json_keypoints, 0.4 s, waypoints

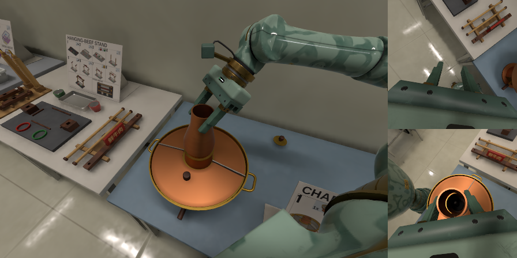R 391 -186 349, 7 63 -77, 99 -11 0, 56. L 447 337 323, 46 -8 -88, -18 -98 0, 44. Base. Head -28 47. Camera 139 -38 627, 60 -32 -73, -47 -88 0
{"right": {"points": [382.1, -262.1, 441.2, 353.0, -181.6, 349.0, 428.4, -190.3, 348.8]}, "left": {"points": [391.1, 347.4, 429.4, 440.9, 305.7, 323.5, 452.2, 368.8, 323.4]}, "base": [0.0, 0.0, 0.000], "head": [-0.489, 0.820]}

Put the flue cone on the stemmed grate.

{"right": {"points": [384.1, -251.8, 438.1, 359.5, -175.8, 342.8, 424.9, -183.3, 342.6]}, "left": {"points": [391.1, 347.6, 429.4, 440.8, 305.9, 323.6, 452.2, 368.9, 323.4]}, "head": [-0.488, 0.819]}
